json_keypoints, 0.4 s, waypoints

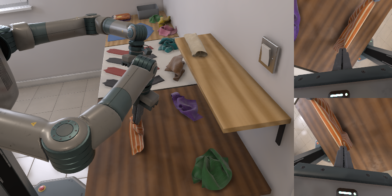R 608 -76 936, -21 22 -95, 71 -64 -30, 2. L 608 149 936, -21 -21 -96, -71 -64 29, 2. Base. Camera 643 -810 1528, 2 83 -56, 99 -10 -11
{"right": {"points": [632.5, -101.9, 1050.2, 600.0, -68.8, 939.0, 615.3, -82.7, 932.5]}, "left": {"points": [632.7, 174.3, 1051.0, 600.3, 142.2, 939.4, 615.8, 156.0, 933.1]}, "base": [0.0, 0.0, 0.000]}

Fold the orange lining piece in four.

{"right": {"points": [657.7, -102.3, 1021.3, 640.3, -69.8, 906.7, 655.1, -82.5, 902.6]}, "left": {"points": [658.5, 173.7, 1021.9, 640.7, 142.6, 906.9, 655.6, 155.4, 902.9]}, "base": [0.1, 0.0, 0.000]}
